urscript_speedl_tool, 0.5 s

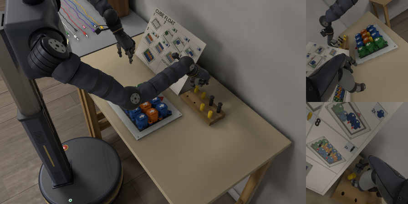R 220 1013 1046, 0 100 0, 83 0 56, 24, tips 15 28 124, 24 67 125, 6 67 125, -10 40 65, -21 39 59. L -145 960 1194, 0 100 0, -73 0 69, 41, tips 15 -8 125, 15 -85 125, 6 -43 74, -10 -40 66, -21 -39 60. Camera 1089, 0 74 68, 100 0 0

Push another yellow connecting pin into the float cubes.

speedl(in_tool([0.000, -0.001, 0.021, 0.00, 0.00, 0.00]), a=5) # right
rq_move(221) # right
set_thumb([0.000, 0.008, 0.001]) # right
set_index([0.001, -0.013, 0.001]) # right
set_middle([0.000, -0.015, 0.001]) # right
set_ring([0.000, 0.000, 0.002]) # right
set_little([0.000, 0.000, 0.000]) # right
speedl(in_tool([0.000, 0.000, 0.000, 0.00, 0.00, 0.00]), a=5) # left
rq_move(145) # left
set_thumb([0.000, 0.000, 0.000]) # left
set_index([0.000, 0.000, 0.000]) # left
set_middle([0.000, 0.000, 0.000]) # left
set_ring([0.000, 0.000, 0.000]) # left
set_little([0.000, 0.000, 0.000]) # left
